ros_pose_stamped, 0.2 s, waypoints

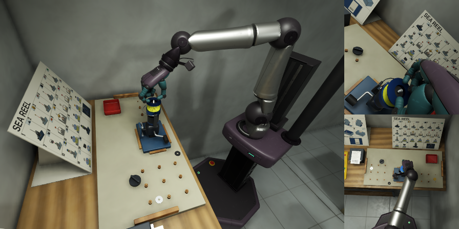R 493 -232 1072, 1 3 -100, 99 -14 0, 16, tips 16 25 107, 17 69 107, 7 43 73, -10 40 64, -21 38 58. Base. Camera 809 232 1484, -52 -57 -64, -79 61 9
pose: {position: {x: 0.4933, y: -0.2317, z: 1.0723}, orientation: {x: -0.755, y: -0.656, z: -0.014, w: 0.010}}
gripper: {position: 0.0164}
thumb: {thumb_x: 0.0165, thumb_y: 0.0247, thumb_z: 0.1068}
index: {index_x: 0.0170, index_y: 0.0687, index_z: 0.1075}
middle: {middle_x: 0.0066, middle_y: 0.0434, middle_z: 0.0728}
ring: {ring_x: -0.0101, ring_y: 0.0401, ring_z: 0.0643}
little: {little_x: -0.0211, little_y: 0.0383, little_z: 0.0576}
base: {forward: 0.0000, left: 0.0000, turn_left: 0.000}

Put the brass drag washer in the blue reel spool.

pose: {position: {x: 0.4934, y: -0.2317, z: 1.0724}, orientation: {x: -0.755, y: -0.656, z: -0.014, w: 0.010}}
gripper: {position: 0.0166}
thumb: {thumb_x: 0.0174, thumb_y: 0.0246, thumb_z: 0.1061}
index: {index_x: 0.0168, index_y: 0.0688, index_z: 0.1074}
middle: {middle_x: 0.0066, middle_y: 0.0434, middle_z: 0.0738}
ring: {ring_x: -0.0101, ring_y: 0.0401, ring_z: 0.0663}
little: {little_x: -0.0212, little_y: 0.0386, little_z: 0.0589}
